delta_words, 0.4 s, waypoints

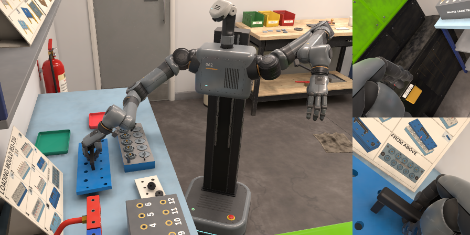R -352 854 1254, -1 100 -1, -98 -1 -20, 0, tips 17 42 122, 24 54 123, 6 48 122, -13 41 58. L 533 597 1227, 0 100 1, 22 -1 97, 96, tips 17 13 122, 29 -106 123, 6 -107 125, -18 -107 121. Base. Camera 928, 0 46 89, 100 -1 0

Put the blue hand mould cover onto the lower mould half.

R right 2 up 21 away 1 tipaway 0t505530484i499483492m500488493r500500500 L right 2 away 2 tipaway 0 B500500500
